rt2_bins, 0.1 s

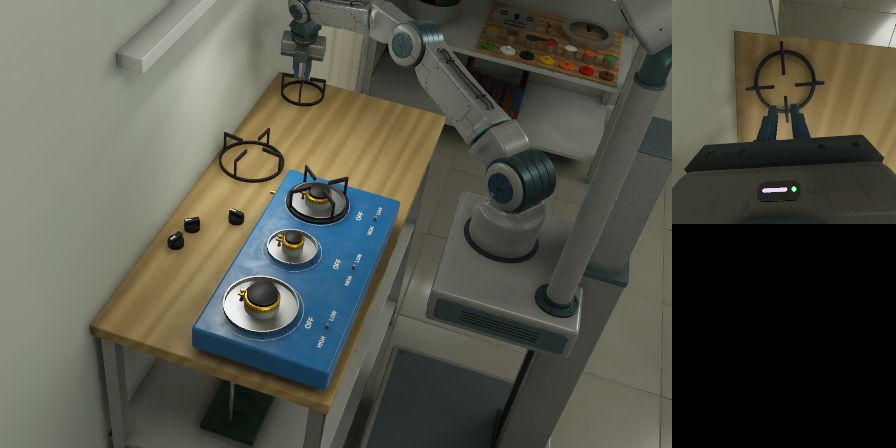R 666 -416 87, 3 -20 -98, -99 -17 0, 18. Base. Camera 143 1412 1246, 15 -74 -66, -95 -29 11

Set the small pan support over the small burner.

0 128 127 127 128 128 128 213 128 128 128
